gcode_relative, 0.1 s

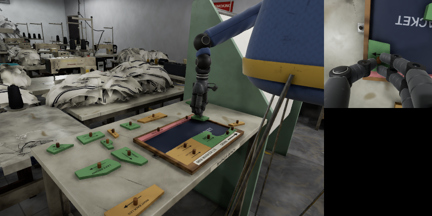R 527 -410 59, -4 -2 -100, 2 100 -2, 1, tips 0 -13 177, 15 13 178, -15 8 177. Base. Camera 47 505 427, 59 -73 -33, -76 -64 5

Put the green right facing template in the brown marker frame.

G91 G1 X-0.4 Y0.2 Z-1.9 A-0.7 B0.1 C0.0 S0.0
